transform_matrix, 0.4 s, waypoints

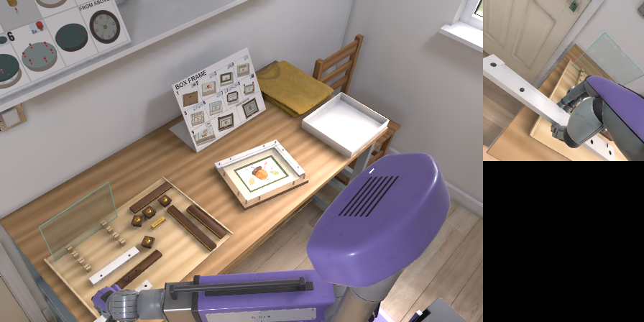R 467 459 102, -1 0 -100, 99 17 -1, 25, tips 15 25 122, 24 65 123, 6 65 123, -8 28 64, -17 32 57. Base. Camera -173 553 1390, 52 -44 -73, -60 -80 6
matrix: -0.167 0.986 -0.007 0.467 0.986 0.167 0.004 0.459 0.005 -0.007 -1.000 0.102; gripper: 0.025; thumb: 0.015 0.025 0.122; index: 0.024 0.065 0.123; middle: 0.006 0.065 0.123; ring: -0.008 0.028 0.064; little: -0.017 0.032 0.057
base: 0.000 0.000 0.000

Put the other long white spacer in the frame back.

matrix: -0.116 0.993 0.001 0.573 0.993 0.116 0.006 0.351 0.006 0.002 -1.000 0.102; gripper: 0.010; thumb: 0.016 0.043 0.116; index: 0.023 0.055 0.120; middle: 0.005 0.056 0.119; ring: -0.008 0.028 0.063; little: -0.016 0.031 0.058
